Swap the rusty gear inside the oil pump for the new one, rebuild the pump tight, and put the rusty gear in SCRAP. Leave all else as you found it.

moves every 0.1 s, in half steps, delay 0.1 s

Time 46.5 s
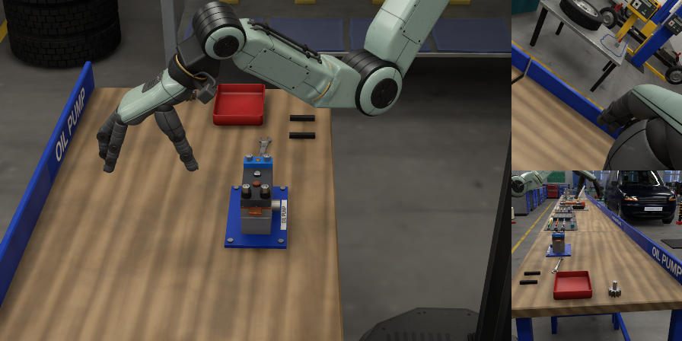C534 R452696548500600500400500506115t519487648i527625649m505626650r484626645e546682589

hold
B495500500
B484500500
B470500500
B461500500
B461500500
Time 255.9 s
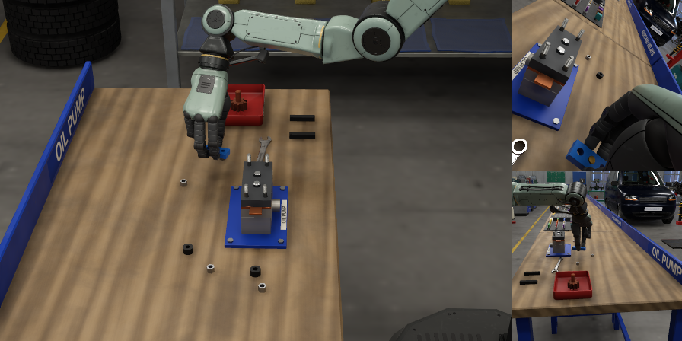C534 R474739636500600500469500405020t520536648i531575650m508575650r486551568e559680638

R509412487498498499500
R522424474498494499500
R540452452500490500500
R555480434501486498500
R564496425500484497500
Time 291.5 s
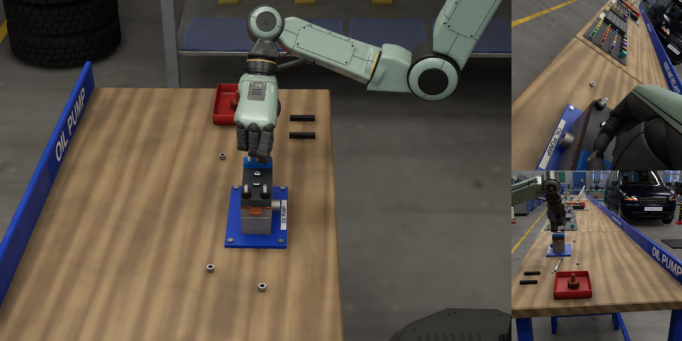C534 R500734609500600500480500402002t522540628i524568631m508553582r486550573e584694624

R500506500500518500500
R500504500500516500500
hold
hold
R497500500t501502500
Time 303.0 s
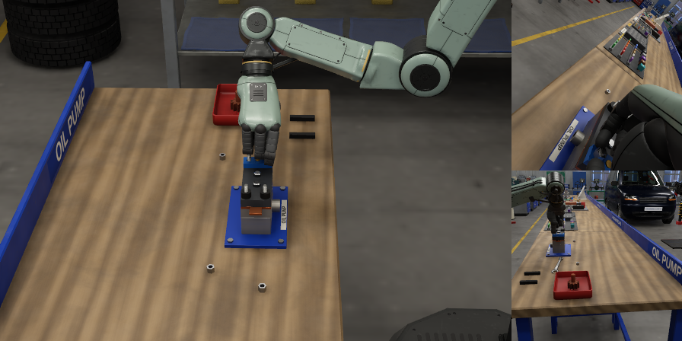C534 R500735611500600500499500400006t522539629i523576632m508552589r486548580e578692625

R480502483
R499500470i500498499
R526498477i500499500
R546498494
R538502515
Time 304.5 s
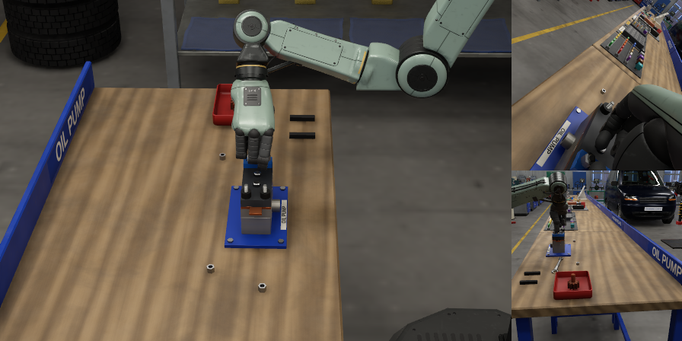C534 R501735607500600500498500400008t517536630i524573631m508552589r486548580e580693624

R520504527t506504499
R491502523
R475500511
R466500503t499500500i500500499
R465500497t499499500
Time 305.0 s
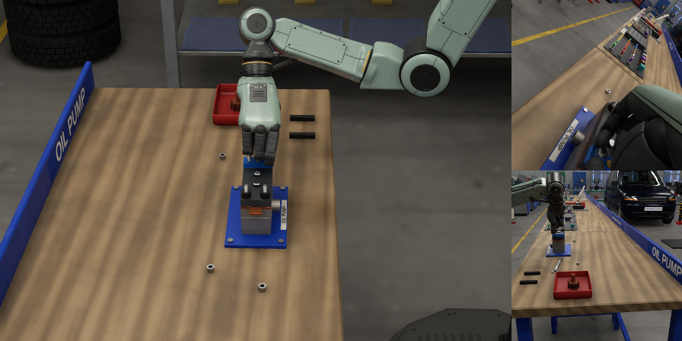C534 R500735610500600500499500400005t523540629i524576632m508552589r486548580e578692625

R480500483i500497498
R500500473
R526498477i500499500
R545500493
R539502514
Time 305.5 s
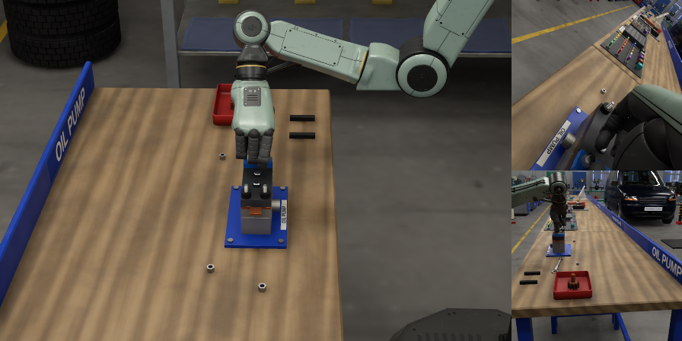C534 R501735607500600500498500400008t518536630i524573630m508552589r486548580e580693624

R520502527t506504498
R491500523
R475502511t500501500
R466502503
R464500499
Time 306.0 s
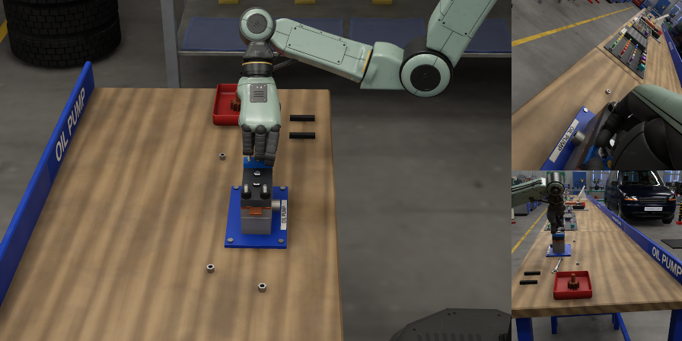C534 R500736610500600500499500400006t523539629i524576631m508552589r486548580e578692625

R479500485
R501500471
R526498477
R545498493
R539502514
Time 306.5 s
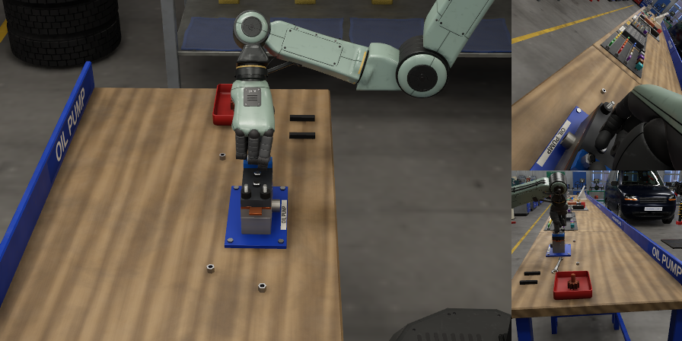C534 R500735607500600500498500400008t517536630i524573630m508552589r486548580e578692624

R520502527t506504498
R492500524
R475500511
R464502501t499500500
R457500498i499500501
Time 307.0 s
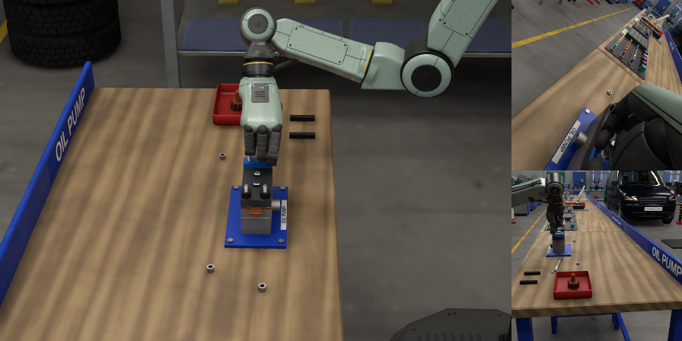C534 R502736610501600500500500400005t523539628i525574630m508552589r486548580e579692625

R466500495
R491502491500504500500
R513500492500518500500
R521498498500530500500
R514498501500522500500
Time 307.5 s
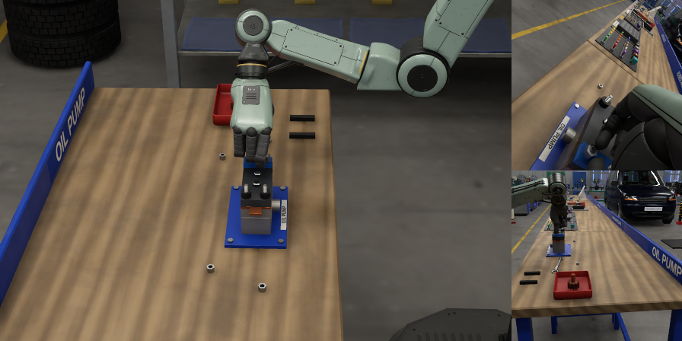C534 R500735609500600500486500401005t522539628i524574631m508552589r486548580e581693624

R504502501500508500500
hold
R497502500
hold
hold
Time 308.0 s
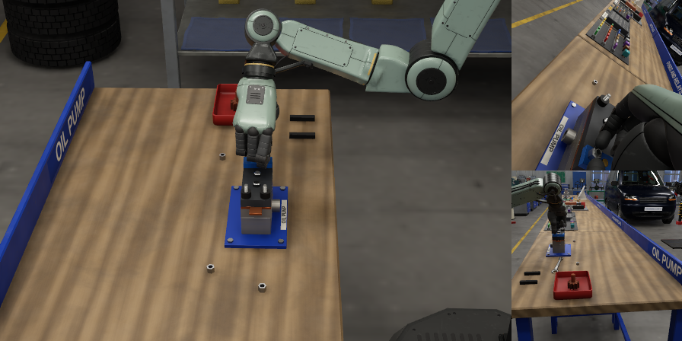C534 R500736609500600500483500401005t522539628i524574631m508552589r486548580e583694624

hold
R500500500
hold
R501500498
hold
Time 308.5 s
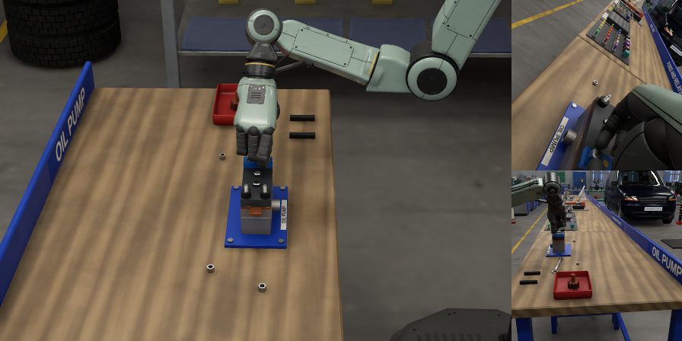C534 R500736609500600500483500401005t522539628i524574631m508552589r486548580e583694624

hold
R500500500500520500500
R500500500500534500500
R501498498499524502500
hold
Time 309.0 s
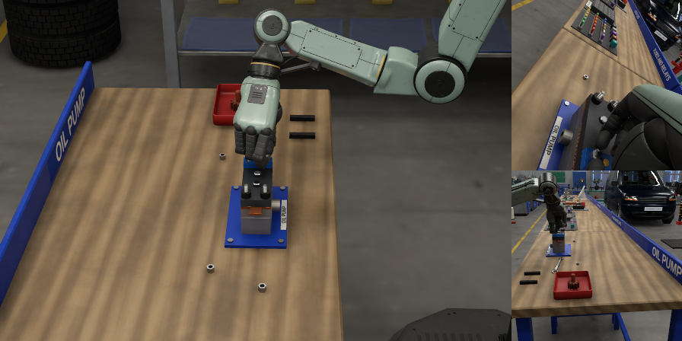C534 R501735609500600500467500406005t522539628i524574631m508552589r486548580e588696623

R500500500500502500500t501500501
hold
hold
hold
hold
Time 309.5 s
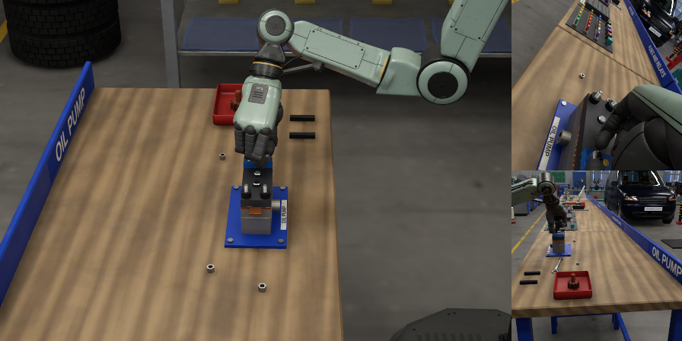C534 R501735609500600500466500406005t523539629i524574631m508552589r486548580e588696623

hold
R498502499t500500499
hold
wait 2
Ri501496500
Ri501495500
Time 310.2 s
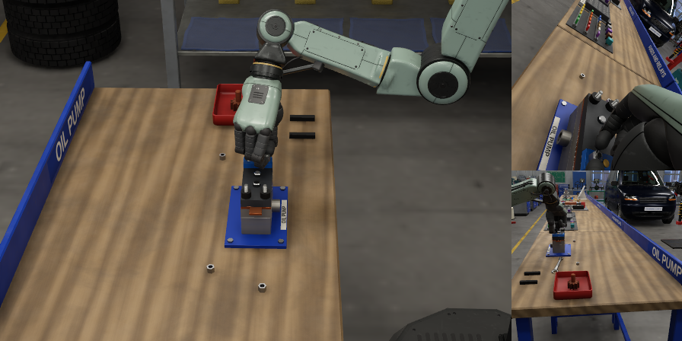C534 R500736609500600500466500406006t523538629i524574631m508552589r486548580e588696623

Ri501495500
Ri500495500
Ri500495500
Rt500507497i501494496m500500499r500500499
Rt501514494i502489492m500500496r500500496
R500500503t502519491i504484489
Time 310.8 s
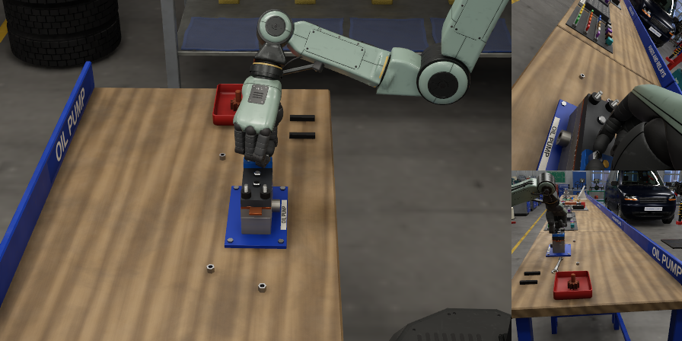C534 R500736609500600500466500406001t522539628i525567631m508552588r486549579e588696623

R500500503500514500500m500500496r500500496
R500500503500538500500t502519491i504483490m500500496r500500497
R500500503500556500500m500500496r500500497
R499500504500560500500i504482489m500500496r500501497
R499502504500560500500m500500496r500501497
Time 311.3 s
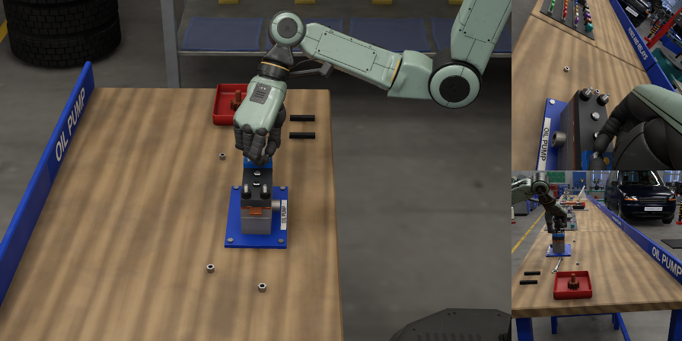C534 R501736609500600500439500420000t519541628i524567631m508553582r486549573e598698621

R499502504502562501500
R498502506502550501500t507519490m500501497r500501497
R500502503500524500500
hold
Rt507519490m500501499r500502498
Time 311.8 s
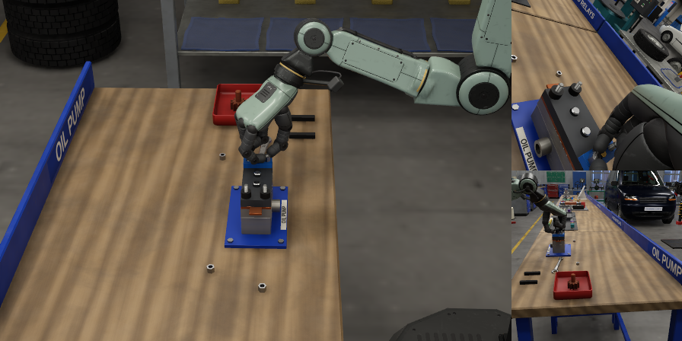C534 R500735609500600500414500450001t519541629i524567631m508554577r486550569e607699619

hold
R502502501t504510496i502490495r500500499
Rt499500500i500499500m500499501r500498501
R502500504t500499500i500501500
R503498507
R503496507t501498500i500501500
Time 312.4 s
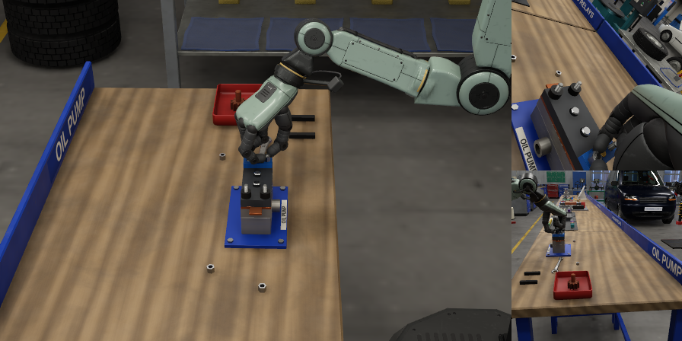C534 R501735610500600500414500449003t518540629i524569632m508553577r486550568e607699619

Rt500498500i500500499
Rt500495500i500503499r500500501
Rt501495500i499508498m500499506r500499506
R500500500t502497500i499508498m500500507r500499506
R500496500t503500500i500504499m500500507r500499507
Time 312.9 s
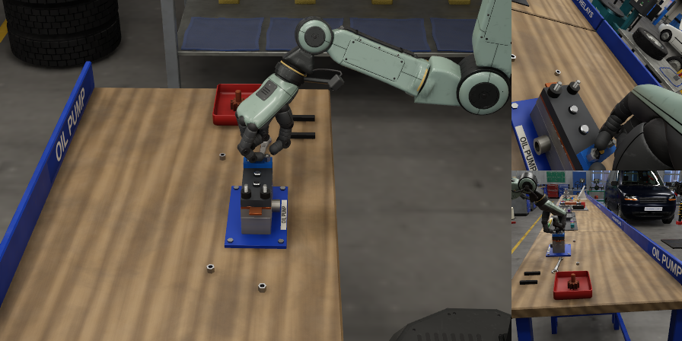C534 R501735610500600500414500450011t519535629i524576630m508552581r486549572e607699619

R500484500t502502500i500499500m500500506r500499506
R496470495m500500505
R486462478500492500500
R477464456500482500500m500500502r500500501
R464480434500474500500
